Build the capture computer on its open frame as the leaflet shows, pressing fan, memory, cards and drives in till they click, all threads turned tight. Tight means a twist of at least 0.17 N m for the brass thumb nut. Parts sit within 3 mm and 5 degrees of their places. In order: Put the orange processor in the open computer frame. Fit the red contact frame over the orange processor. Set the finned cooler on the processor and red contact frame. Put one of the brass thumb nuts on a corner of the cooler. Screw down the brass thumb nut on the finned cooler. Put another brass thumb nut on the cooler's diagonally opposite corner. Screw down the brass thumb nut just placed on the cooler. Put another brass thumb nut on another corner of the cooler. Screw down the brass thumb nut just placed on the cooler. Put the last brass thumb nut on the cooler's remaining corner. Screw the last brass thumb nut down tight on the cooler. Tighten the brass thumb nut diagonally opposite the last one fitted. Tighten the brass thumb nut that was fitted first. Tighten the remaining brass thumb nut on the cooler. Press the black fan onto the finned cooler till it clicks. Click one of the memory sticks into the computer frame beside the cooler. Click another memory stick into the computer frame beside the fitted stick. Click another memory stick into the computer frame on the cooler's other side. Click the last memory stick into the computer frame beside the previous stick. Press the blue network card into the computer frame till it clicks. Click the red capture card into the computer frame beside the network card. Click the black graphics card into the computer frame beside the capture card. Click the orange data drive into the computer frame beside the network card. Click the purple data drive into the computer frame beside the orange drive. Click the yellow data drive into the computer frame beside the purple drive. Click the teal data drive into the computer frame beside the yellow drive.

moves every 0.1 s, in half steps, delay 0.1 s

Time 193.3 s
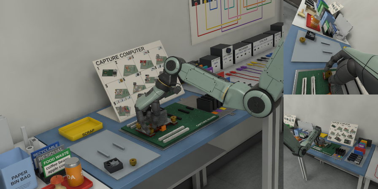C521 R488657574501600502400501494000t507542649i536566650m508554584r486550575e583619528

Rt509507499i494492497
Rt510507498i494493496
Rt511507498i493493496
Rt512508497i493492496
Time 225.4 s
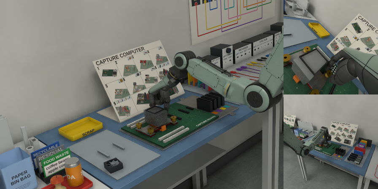C521 R501657609500600499418501557000t506543649i535568650m509554584r486549575e585618535

Rt511506499i495492497
Rt512506498i494492496
Rt512507498i493492496
Rt512508497i493491496
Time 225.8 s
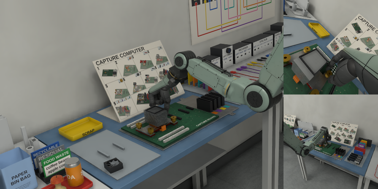C521 R501657609500600499417501556003t509540649i531571651m509554584r486549575e585618535

Rt512510497i495490496
Rt511511496i497489496
Rt505500500i497500500
Rt502498500i498502500
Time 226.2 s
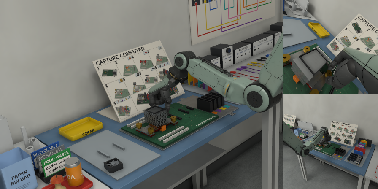C521 R501657609500600499418501557009t518537649i523574650m509554584r486549575e585618535

Rt500496500i499504500
Rt498497499i502502499
Rt492499499i508500499
Rt487504500i513496500
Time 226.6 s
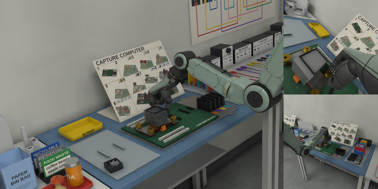C521 R501657609500600499418501557014t519533649i521578650m509554584r486549575e585618535

R500500500t486507500i514493500
Rt491508500i509492500
Rt499509500i501491499
Rt506511500i495489498
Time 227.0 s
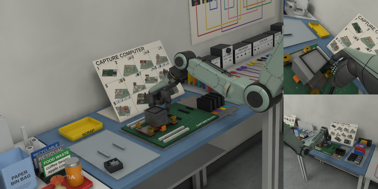C521 R501657609500600499418501557005t504539648i537571650m509554584r486549575e585618535

Rt509511499i493489497
Rt510506499i495492497
Ri495493497
Rt511506499i495493497
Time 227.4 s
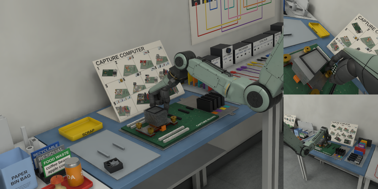C521 R501657609500600499417501557000t506543649i534568650m509554584r486549575e585618535

Rt510506498i494493496
Rt511507497i494492496
Rt511508497i493492496
Rt511509497
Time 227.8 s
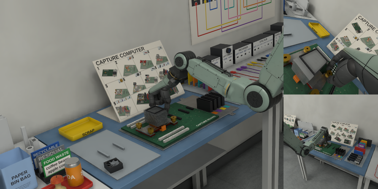C521 R501657609500600499417501556004t511539649i530571650m509554584r486549575e585618535

Rt510510497i496490497
Rt508511497i497489497
Rt502498500i497501500
Rt501495500i499504500
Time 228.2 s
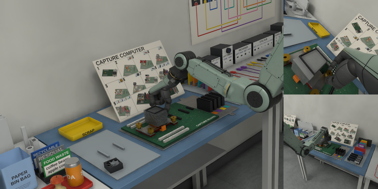C521 R501657609500600499418501557008t519537649i522574650m509554584r486549575e585618535

Rt499495500i501504500
Rt495498500i506502500
Rt489502500i511498500
Rt485507500i514494500
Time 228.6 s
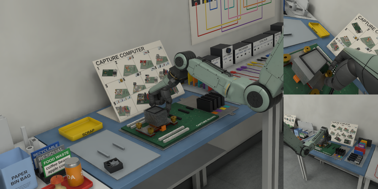C521 R501657609500600499418501557015t518532649i523578650m509554584r486549575e585618534

Rt487508500i511492500
Rt496509499i504492499
Rt504510499i497490498
Rt509511499i493489497
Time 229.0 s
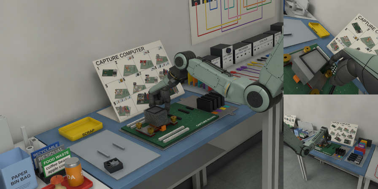C521 R501657609500600499418501557003t503540649i538570650m509554584r486549575e585618535

Rt510506500
Ri495492497
Rt510506499i496493497
Rt511506498i495493496
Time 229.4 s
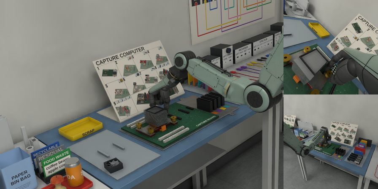C521 R501657609500600499418501557000t506543649i534568650m509554584r486549575e585618535

Rt512506498i494493496
Rt512507497i493492496
Rt512508497i493491496
Rt512510497i495490497
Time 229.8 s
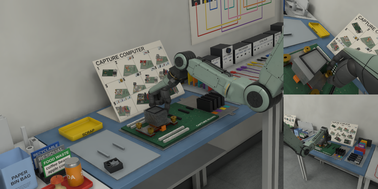C521 R501657609500600499417501556006t511539649i528573650m509554584r486549575e585618535

Ri497489497
Rt504500500i498500500
Rt501497500i499502500
Rt500495499i500503499
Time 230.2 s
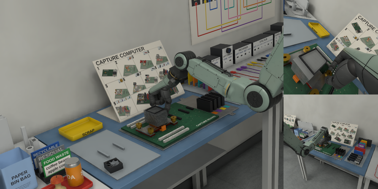C521 R501657609500600499418500557009t520536649i521575651m509554584r486549575e585618535

Rt497497499i503502499
Rt491500500i509499500
Rt486505500i513495500
Rt486508500i513492500
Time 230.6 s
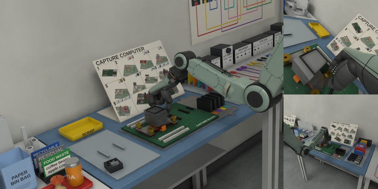C521 R501657609500600499418501557015t516532648i525578650m509554584r486549575e585618534

Rt492509500i507492500
Rt501510500i500491499
Rt508511499i495489497
Rt510510499i494489497
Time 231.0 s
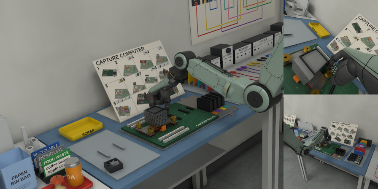C521 R501657609500600499418501557000t503542648i537568650m509554584r486549575e585618534

Rt510505500i495493498
R500500500i494493497
Rt510505499
Rt511506498i494493496
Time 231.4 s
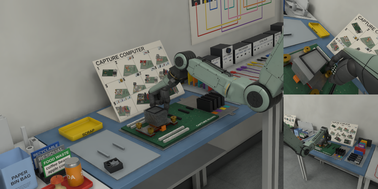C521 R501657609500600499417500557000t507542649i534569651m509554584r486549575e585618535

Rt512507497i494492496
Rt512508497i494492496
Rt511509497i494491497
Rt510510497
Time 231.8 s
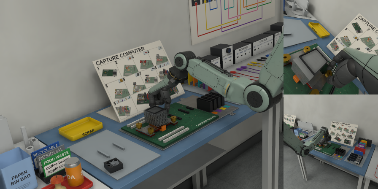C521 R501657609500600499417501557006t514538649i527573650m509554584r486549575e585618535

Ri498489497
Rt502498500i498502500
Rt501495500i499504500
Rt499495500i501504500
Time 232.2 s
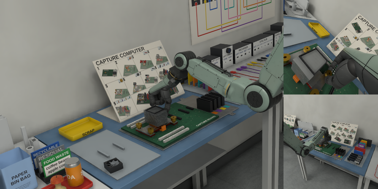C521 R501657609500600499418500557009t520536649i522574651m509554584r486549575e585618535

Rt493498500i506501500
Rt487503500i512497500
Rt485507499i514493499
Rt490509499i510492499
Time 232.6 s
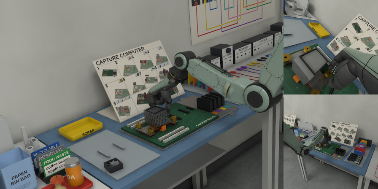C521 R501657609500600499418501557014t513533649i528577651m509554584r486549575e585618534

Rt498509500i503492499
Rt505510499i496490498
Rt509511499i493489497
Rt510506500i495492498
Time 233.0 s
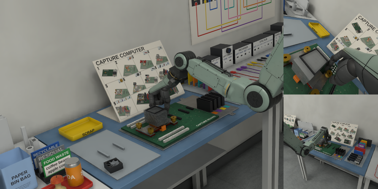C521 R501657609500600499418501557000t505543648i536567650m509554584r486549575e585618535

Ri495493498
Rt510506499i495493497
Rt511506498i494493496
Rt512507497i494493496
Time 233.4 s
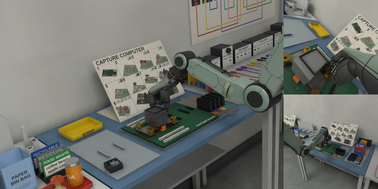C521 R501657609500600499417501557000t507542649i533569651m509554584r486549575e585618535

Rt512507497i494492496
Rt512509497i494491496
Rt511510497i495490497
Rt510511497i497489497
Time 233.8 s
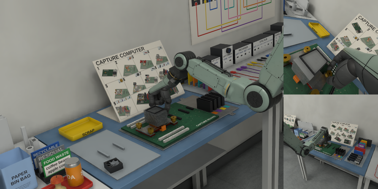C521 R501657609500600499417501556007t514537648i526573650m509554584r486549575e585618535

Rt504500500i498500500
Rt502497500i499503500
Rt500496500i500504500
Rt496498499i504502499
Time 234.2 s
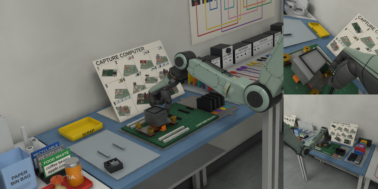C521 R501657609500600499418500557012t519535649i521576651m509554584r486549575e585618535

Rt490501500i510499500
Rt486506500i514494500
Rt487508500i513492500
R500500500t494509500i506492499
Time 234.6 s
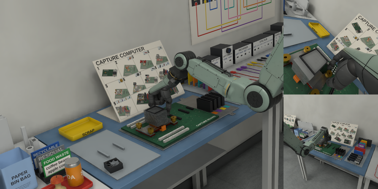C521 R501657609500600499418501557012t510534649i531576651m509554584r486549575e585618534

Rt503510499i498491498
Rt508511499i493489497
Rt511507500
Rt510506500
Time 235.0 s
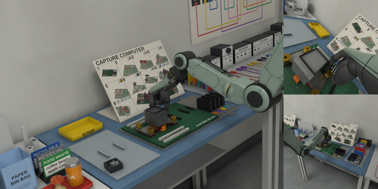C521 R501657609500600499418501557000t505543648i536568650m509554584r486549575e585618534

Rt510506499i495492497
Rt510507498i494492497
Rt511507498i494492497
Rt511508497i493492496
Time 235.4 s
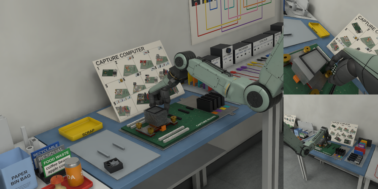C521 R501657609500600499417501556002t509541649i532570651m509554584r486549575e585618535

Rt511509497i494491496
Rt511510497i495490496
Ri497489497
Rt504499500i497500500
